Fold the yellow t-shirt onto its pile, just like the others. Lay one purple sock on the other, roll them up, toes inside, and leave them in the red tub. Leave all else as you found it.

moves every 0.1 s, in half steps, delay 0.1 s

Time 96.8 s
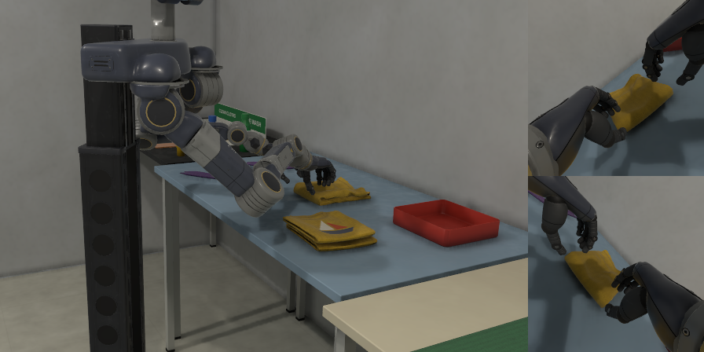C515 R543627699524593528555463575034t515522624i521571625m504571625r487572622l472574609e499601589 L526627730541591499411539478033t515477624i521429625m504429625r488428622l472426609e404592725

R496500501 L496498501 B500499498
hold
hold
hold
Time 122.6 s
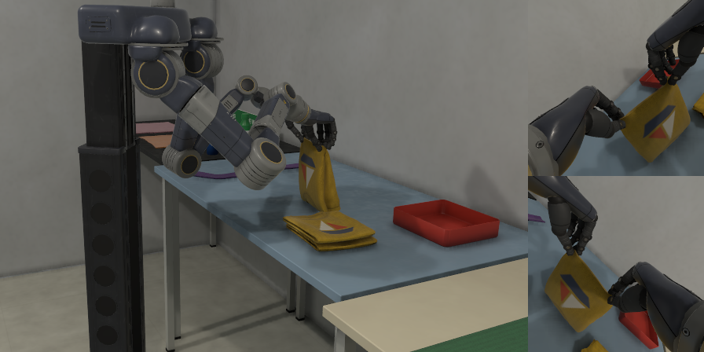C515 R543590676528593524568463563000t516538626i522552626m508554628r487547622l472549609e499581575 L533590709540591491408539496000t518464625i523447626m508451626r488453622l472452609e440606686

hold
hold
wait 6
R496494499500502500500 L500494500500504500500
R496492499499506502500 L502492501499506502500
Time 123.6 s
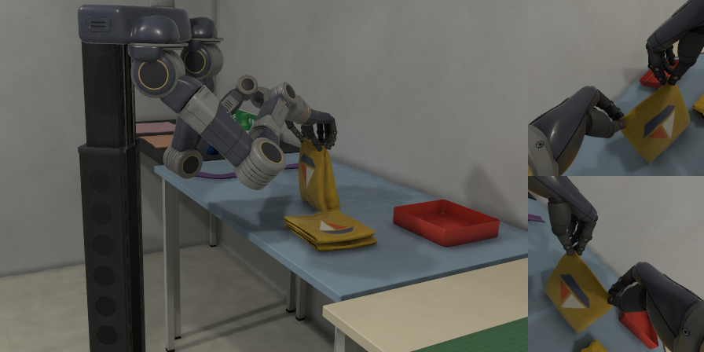C515 R543590676528593524568463563000t516538626i522552626m508554628r487547622l472549609e499581575 L533590709540591491408539496000t518464625i523447626m508451626r488453622l472452609e440606686

R496490501500508506500 L505490503499506504500
R496488501500508506500 L505488503500508506500
R494488500498508507500 L505488503498508509500
R494486500498508507500 L505488503498510509500
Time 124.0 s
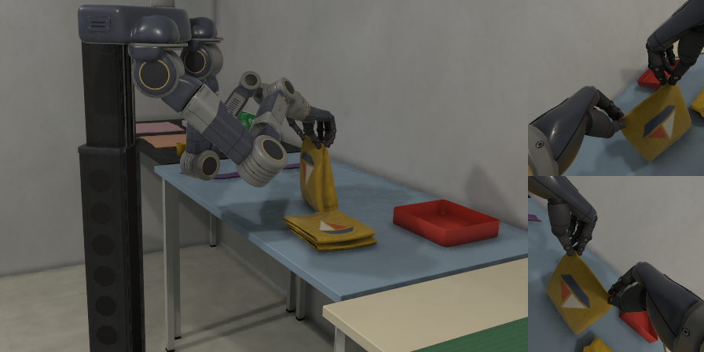C515 R542588677526594522573466560000t516538626i522552626m508554628r487547622l472549609e500580578 L534588710536592488407537500000t518464625i523447626m508451626r488453622l472452609e457607681

R494486500498510507500 L505486503498512509500
R492486500498512509500 L507484502498512509500
R492486500498514509500e514482519 L509482502498512509500e566482519
R490484501498514509500 L509482502500514508500i496521490e542488540
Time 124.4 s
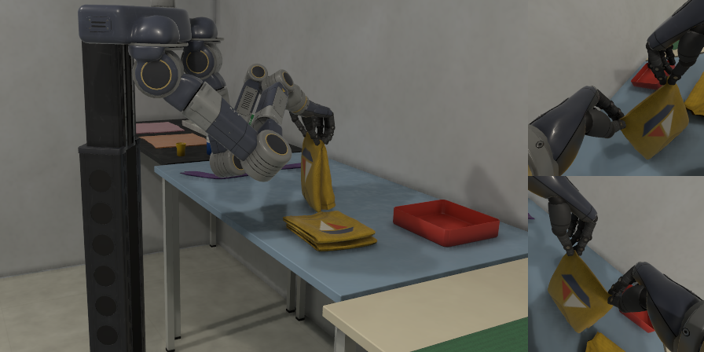C515 R541585677522596518579471554000t515538626i522552626m508554628r487547622l472549609e502577582 L535586711529594484405530507000t518464625i523447626m508451626r488453622l472452609e478603679

R489484499498514509500 L507484502500516508500e515496560
R489486499498516509500 L508486500498516509500e494500574
R487490499498518509500 L508488500498516509500e486498577
R487490497500518508500 L510492499500518508500e489494572
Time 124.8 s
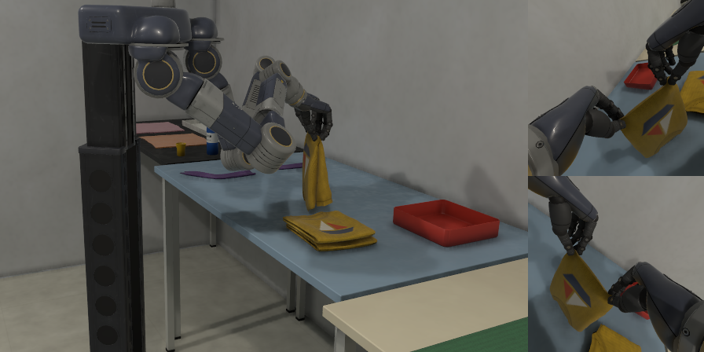C515 R539582677517597515587478545000t515538626i522552626m508554628r487547622l472549609e504574587 L538582711520596481405524519000t518464625i522447626m508451626r488453622l472452609e482602691

R486490496500518508500 L511492495500520506500e493492562
R486492494500520508500 L510492491500520506500e497488555
R483492492500522506500 L507492488500520506500e499486550
R480492489502522506500 L506492486502522506500e502484545
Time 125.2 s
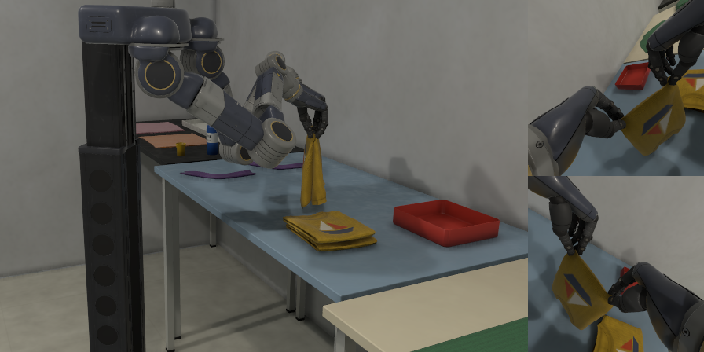C515 R536581676513598513594484531000t515538626i522552626m508554628r487547622l472549609e505572592 L540581711511597479407517533000t519464626i522447626m508451626r488453622l472452609e481600706

R480494487502522506500 L507492481502524506500e505482540
R477494486500522506500 L506494478502524506500e506482536
R477494486502524506500 L504494478502522506500e506482529
R475494486502524506500 L504494476502522506500m497511494e509482526
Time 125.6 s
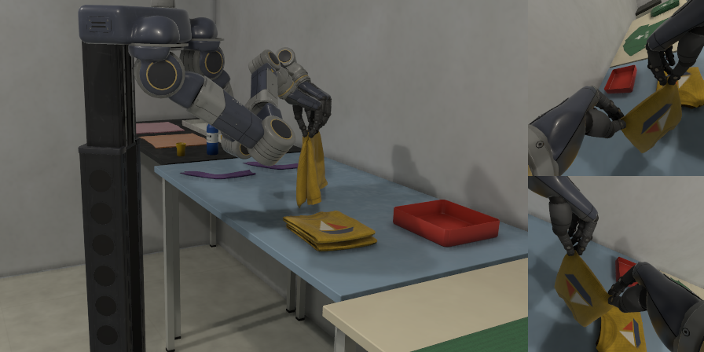C515 R532580674510599512598488514000t515538626i522551626m508554628r487547622l472549609e505571596 L542580707502598479414512549000t519464626i522447626m508451626r488453622l472452609e481596715

R475496484502524506500 L503496474501524504500e511484524
R477498486502524506500 L505496472501524504500e512484521
R478498488502522506500e501492512 L505496472503524503500e513482517
R476498490504522505500e535444490 L503498472503522503500e514484515
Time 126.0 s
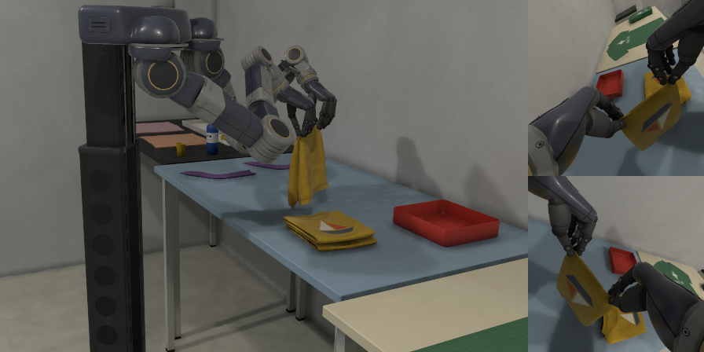C515 R527579671508599512600492495000t514538625i522551626m508554628r487547622l472549609e503572600 L543579702494598480424508564000t519464626i522448626m508452626r488453622l472452609e484592720

R478498488503522503500e552408477 L501498473501522504500e514484513
R481498483501522504500e545406481 L500498471501522504500e514484513
R479498483502522506500e530418489 L498498471503520503500e513482517
R477498486502522506500e520430497 L498498471503520503500e512480520
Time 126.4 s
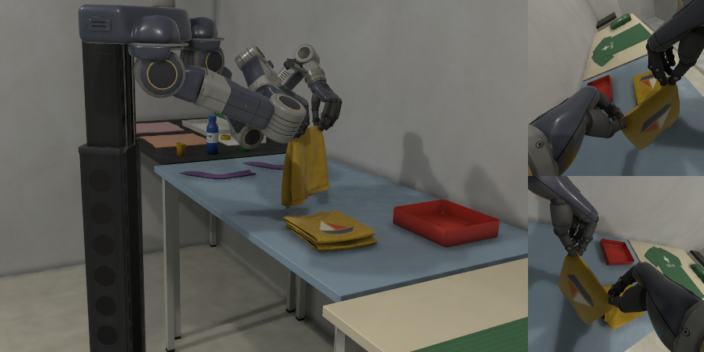C515 R523579669508599513598495478000t514539625i522551626m508554628r487547622l472549609e512556597 L543579696487598484436504576000t520464626i522448626m508452626r488453622l472452609e487589724

R478498488503520503500m497485492e513440501 L496498472503520503500e510478520
R480498489503518503500e509446502 L496498472502520501500e510478520
R480498489501518504500e505450505 L496498472501518502500e510482514
R480498489501518502500e502454508 L496498472501516502500e511486509
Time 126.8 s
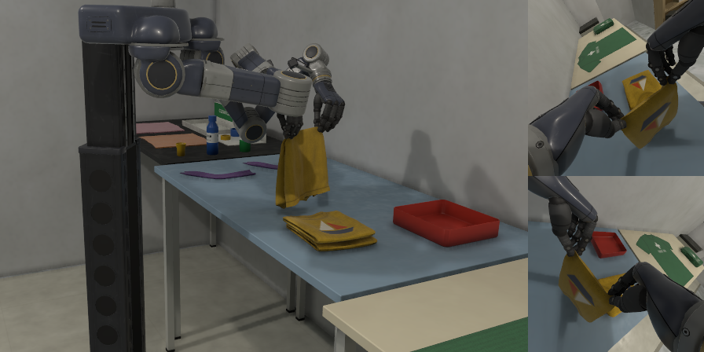C515 R519579666507599514593499463000t512539625i522551626m504554628r487547622l472549609e515542597 L543579690483598489449501586000t520464626i522447626m508452626r488453622l472452609e489584728

R483500490500516500500e500460508 L497498474500516500500e512486507
R483500490500516500500e498466509 L497498476499516498500e510488506
R485498492501514502500e498470509 L495498476499516498500e510488506
R487498491500514500500e498474509 L496500478500514500500e510488506
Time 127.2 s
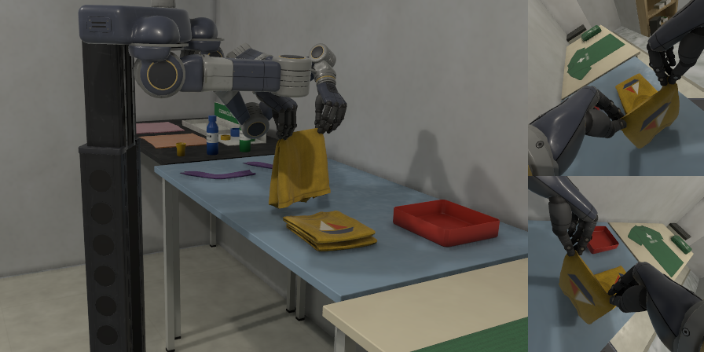C515 R515579664508599514587499451000t512540625i522551626m502554628r487547622l472549609e515533599 L543579685481598491460500592000t520464626i522448626m508453626r488453622l472452609e491581730

R487500491500514500500e496478509 L497500480500512500500e508488506
R488502493498512501500e496480509 L497500480500512500500e508488506
R490500494498510501500e498484507 L495500483500510500500e508488506
R490500494500508500500e497486505 L496500485500510500500e506488507
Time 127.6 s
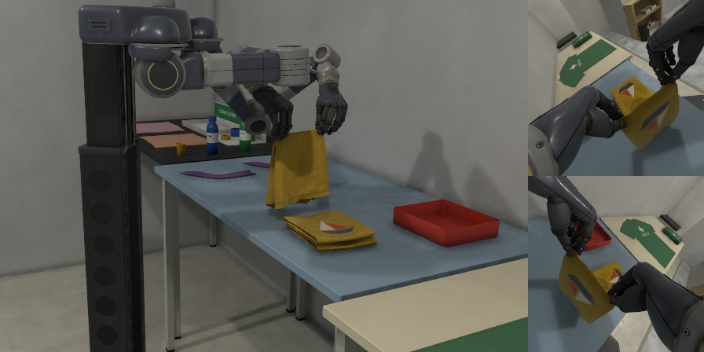C515 R513579663510599512582499442000t512540625i522551626m502554628r487547622l472549609e514528602 L543579681480598493470500595000t520464626i522448626m508453626r488453622l472452609e493578731

R490500494500508500500e499488502 L496500485500508500500e506488507
R492500494500506500500e499492502 L496500487500506500500e504488507
R495500497500504500500e500496500
hold
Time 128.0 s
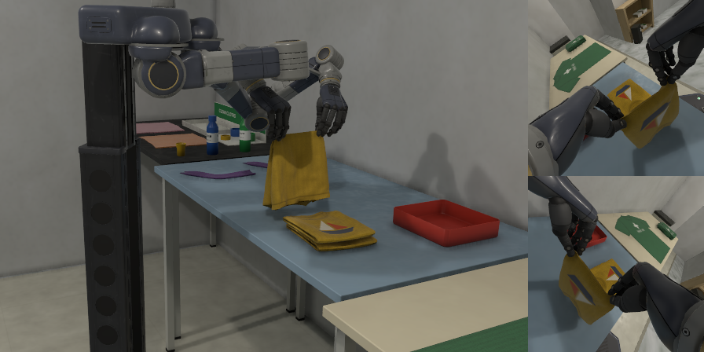C515 R512580662510599512578499437000t512540625i522551626m502554628r487547622l472549609e514525603 L542580678480598495476500597000t520464626i522448626m508453625r488453622l472452609e494576733

hold
hold
R497498497 L497498497
hold
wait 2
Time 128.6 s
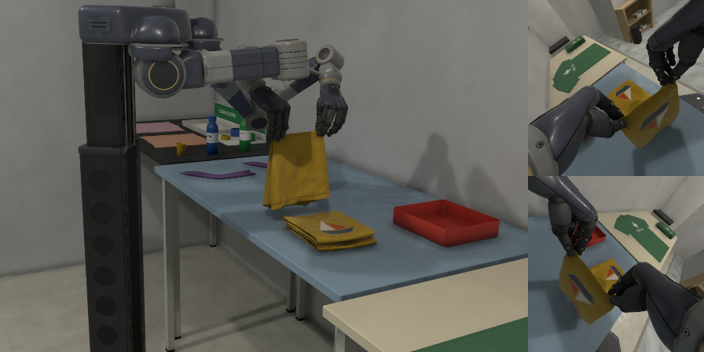C515 R512580662510599511577499437000t512540625i522551626m502554628r487547622l472549609e514525603 L542580677480598495476500597000t520464626i522447626m508453625r488453622l472452609e494576733

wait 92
R499502496502500499500e501496496 L500502494
R502508491e501490489 L502506491e502492506
R503510487 L503510489502502499500e501488510
R503512487502500501500 L503512489e502490508
R504514486 L504514486e504496499
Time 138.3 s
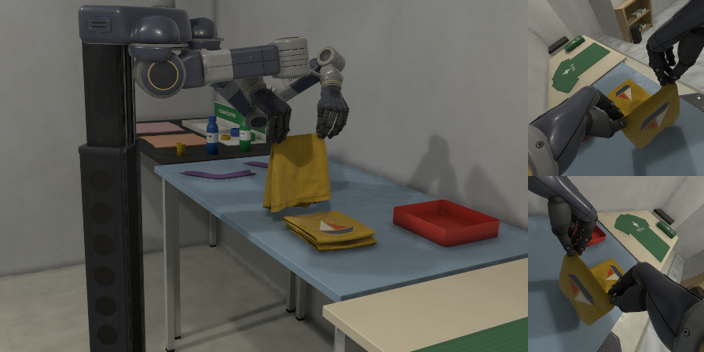C515 R512581661510599512577500437000t512540625i522551626m502554628r487547622l472549609e514524601 L543581676480598495477500597000t520464626i522447626m508453625r488453622l472452609e494574734

R506514484 L506514484502498501500
R505514482502500501500 L505516482
R505518480 L505516482502500501500
R507518479502500501500 L507518479
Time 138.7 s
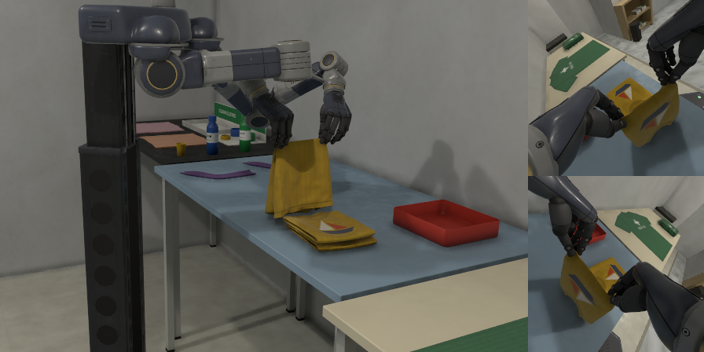C515 R514585658509599514577502437000t512540625i522551626m502554628r487547622l472549609e515525597 L545585673479598497476498597000t520464626i522447626m508453625r488453622l472452609e495574733

R509518479 L509520479502500499500
R508520477502500501500 L508520477502500501500
R508522475504500501500 L509520475504500501500
R509522473504500501500 L509520475504500501500
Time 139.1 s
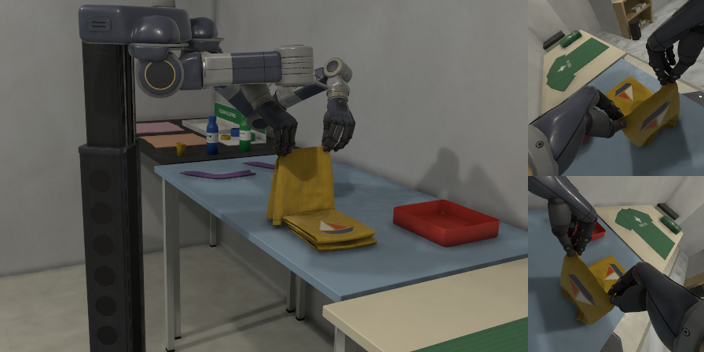C515 R516589653508598516577504437000t512540625i522551626m502554628r487547622l472549609e516528591 L547590669478597498476496597000t520464626i522447626m508453625r488453622l472452609e497575730

R511522472503500503500e504504462 L511520472504500501500
R511522472503500503500 L511522472504500501500
R510522470504500501500 L510522470504500501500
R512522470504500501500 L512522470504500501500
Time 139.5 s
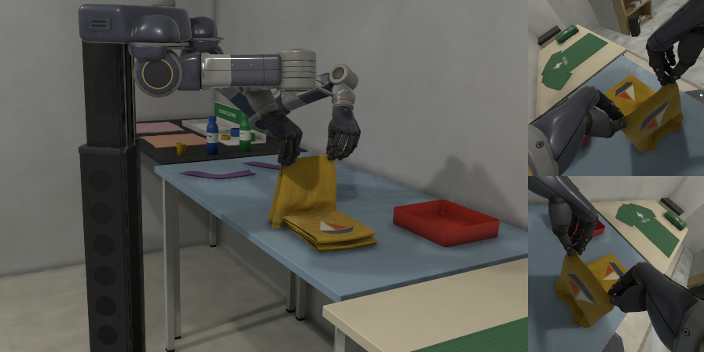C515 R519595648506598518577507437000t512541625i522551626m502554628r487547622l472549609e517530584 L550595663476597502476493597000t520464626i522448626m508453625r488453622l472452609e500575727

R514522469505500503500 L514522469504500501500
R514524467505500503500 L514524469504500501500
R514524467504500501500 L514524467505500503500
R514524467505500503500e494502456 L514522467505500503500
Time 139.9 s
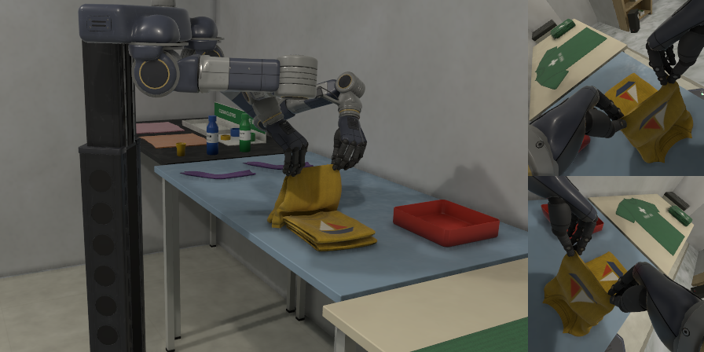C515 R522600641505597522577511437000t512541625i522551626m502554628r487547622l472549609e517533574 L553600657475597505477489597000t520464626i522448626m508453625r488453622l472452609e504575722

R513524465505500503500e491504455 L514522467504500501500
R513522465507500502500e488510451 L514522467504500501500
R514522467507500502500e488508449 L514522467505500503500
R514522467505500503500 L514522467507500502500
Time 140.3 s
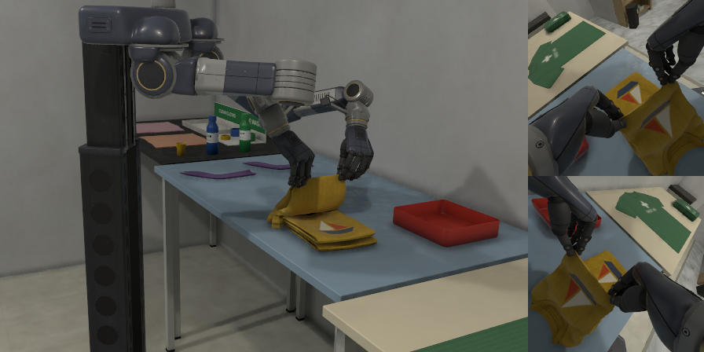C515 R526606634503596526577515438000t512541625i522551626m502554628r487547622l472549609e515534564 L557606650473596509477485596000t520464626i522448626m508453625r488453622l472452609e509574717

R514522467504500501500 L514522467506500500500
R514520467505500503500 L514522467504500501500
R514520467505500503500 L512522468505500503500
R514520467505500503500 L512520470505500503500
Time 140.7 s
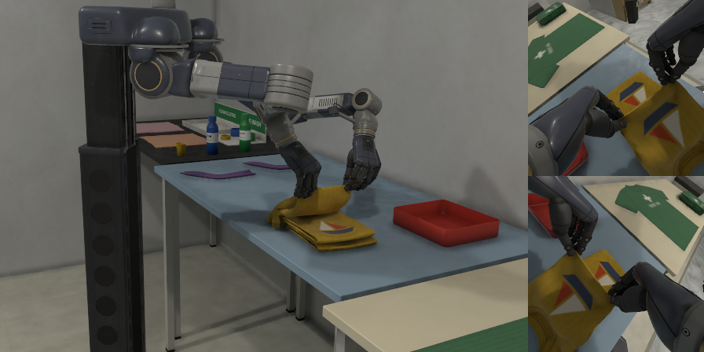C515 R529611627501595530577519439000t512541625i522551626m502553628r487547622l472549609e512536554 L560611642471595513477480595000t520464626i522447626m508453625r488453622l472452609e514572710

R512520470505500503500e482506466 L514518469504500501500
R513520471504502501500e485500467 L512518470504500501500
R511518472504502501500 L511518472504500501500
R511516472505500503500 L511516474504500501500
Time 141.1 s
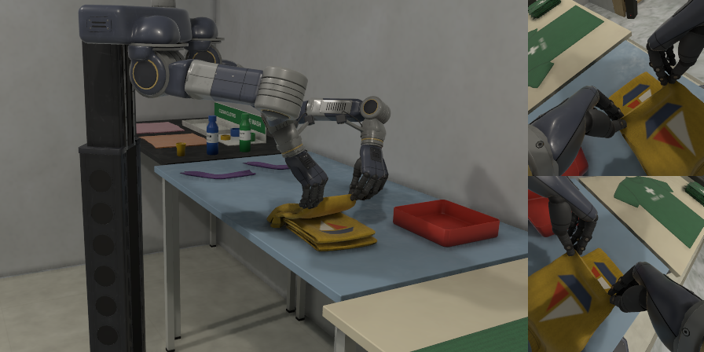C515 R533616620499594534576523439000t512541625i522551626m502553627r487547622l472549609e508538546 L564616635469593517478476595000t520464626i522447626m508453625r488453622l472452609e518570702

R511514474505500503500 L511514474504502501500
R511514474504500501500 L511514474504502501500
R509514475504500501500 L510512476504500501500
R508512477504500501500 L510510476504500501500
